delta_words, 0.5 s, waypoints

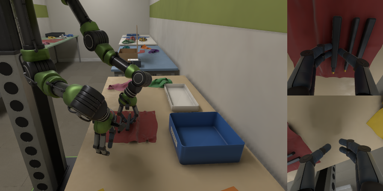R -136 451 540, 0 100 0, -34 1 -94, 20, tips 0 -19 146, 12 18 147, -12 18 147. L -78 494 806, 0 100 0, -100 0 4, 13, tips 0 15 145, 12 -16 146, -12 -15 147. Base. Camera 524, 0 40 91, 100 0 0

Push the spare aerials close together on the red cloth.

R open 1t500500499i500500500m500501499 L left 33 up 15 near 1 ccw 1 close 13t500488495i500509496m500510496 B500500500
